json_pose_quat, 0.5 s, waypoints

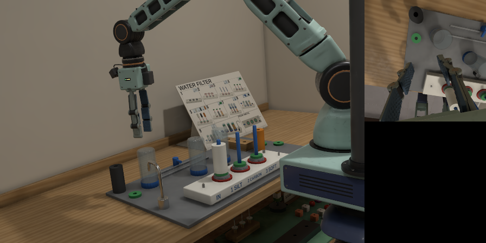R 544 199 1082, 0 -1 -100, 44 -90 1, 56. Base. Camera -392 891 1353, 72 -66 -22, -69 -72 -11
{"arm": {"position": [0.544, 0.199, 1.082], "rotation": [0.004, 0.974, 0.226, 0.000], "gripper": 0.056}, "base": [0.000, 0.000, 0.000]}

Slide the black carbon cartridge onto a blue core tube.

{"arm": {"position": [0.648, 0.246, 1.009], "rotation": [0.002, 0.977, 0.211, 0.002]}}
